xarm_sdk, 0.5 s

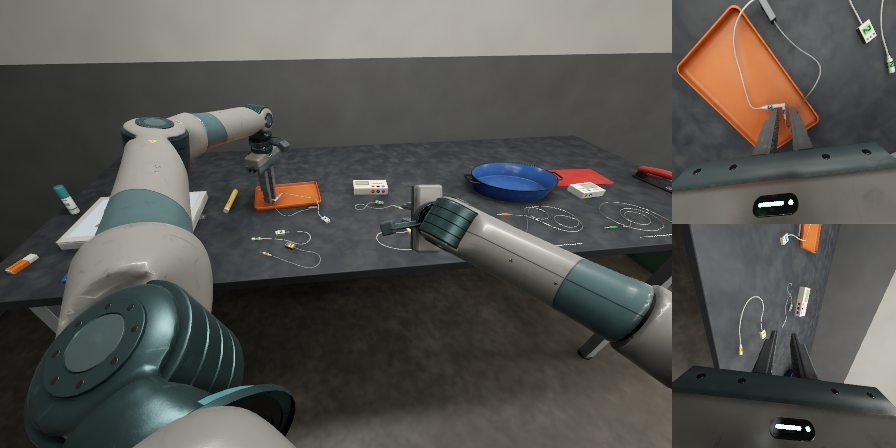R 619 389 979, 55 64 -53, 34 41 85, 24. L 476 834 874, 0 1 -100, -86 -51 0, 19. Camera 112 71 1389, 52 60 -61, 76 -65 0
right.set_servo_cartesian([618.6, 388.8, 978.6, 122.0, 0.3, 139.5])
right.set_gripper_position(160)
left.set_servo_cartesian([476.5, 833.6, 873.8, -179.7, 0.2, -59.7])
left.set_gripper_position(128)

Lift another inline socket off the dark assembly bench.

right.set_servo_cartesian([618.3, 388.5, 978.8, 122.0, 0.3, 139.4])
left.set_servo_cartesian([394.3, 770.3, 928.0, -179.8, -0.3, -46.5])
left.set_gripper_position(160)
